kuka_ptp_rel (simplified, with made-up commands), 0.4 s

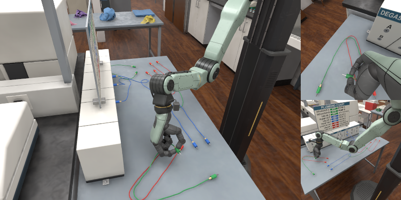R joints -38 31 77 16 -97 44, 490 461 72, -62 28 -73, 78 17 -60, 0, tips 23 42 128, 25 67 130, 8 54 76, -13 52 67. Torso joints 696. Base. Camera 685 953 680, -15 -80 -58, -98 18 0

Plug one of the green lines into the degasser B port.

PTP_REL {A1 -0.76, A2 -0.64, A3 3.07, A4 -8.55, A5 -0.96, A6 30.30}
